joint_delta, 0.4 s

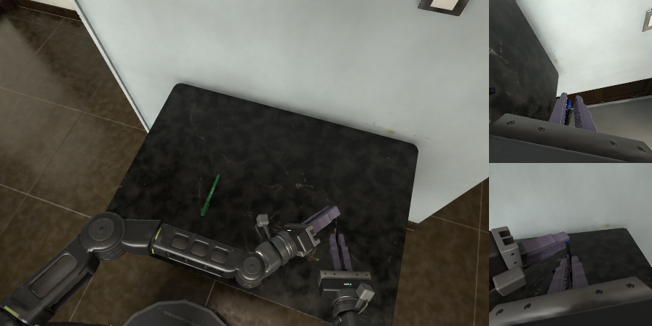R joints 111 69 84 122 115 -9 -32, 549 -391 150, 89 28 -35, 30 -95 -1, 9. L joints -4 103 66 80 0 -54 150, 610 -358 167, 81 -56 -19, -14 -49 86, 17. Torso joints 519. Camera 297 -273 1010, 40 18 -90, 33 -94 -4

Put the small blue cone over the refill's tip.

R497521506494498482483491 L568469487607504499486503
